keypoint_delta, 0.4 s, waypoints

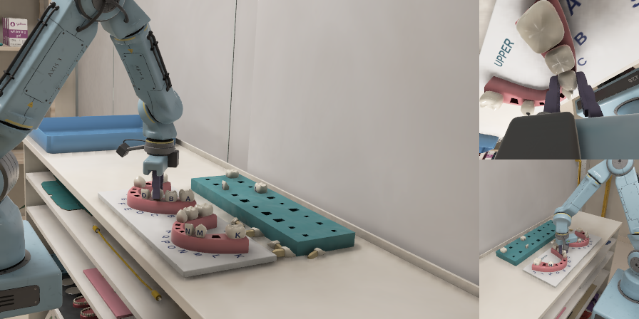R -164 407 1352, 1 100 0, -7 0 -100, 24. Base. Camera 471, 1 23 97, 100 -6 0

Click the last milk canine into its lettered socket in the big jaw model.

R500514500499500477502500522 B500500500
